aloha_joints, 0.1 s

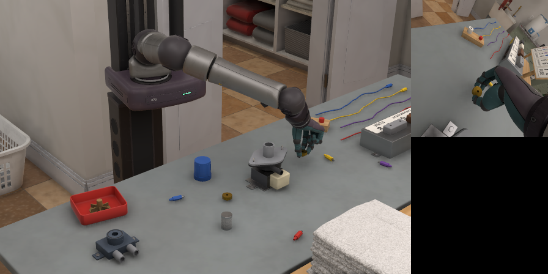R joints 10 74 62 64 -24 64 -84, 566 276 44, 0 0 -100, -42 91 0, 19, tips 15 29 124, 24 64 125, 5 63 125, -10 41 61, -21 40 55. Torso joints 729. Base. Camera 2046 -820 1014, -79 41 -45, 46 89 0
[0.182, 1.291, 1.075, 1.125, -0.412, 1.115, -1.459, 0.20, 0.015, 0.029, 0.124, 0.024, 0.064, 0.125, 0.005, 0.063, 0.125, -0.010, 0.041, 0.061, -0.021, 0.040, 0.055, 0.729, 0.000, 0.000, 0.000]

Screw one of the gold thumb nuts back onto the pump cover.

[0.194, 1.209, 1.112, 1.093, -0.375, 1.233, -1.460, 0.04, 0.018, 0.055, 0.114, 0.021, 0.050, 0.120, 0.005, 0.050, 0.119, -0.010, 0.041, 0.059, -0.021, 0.040, 0.054, 0.729, 0.000, 0.000, 0.000]
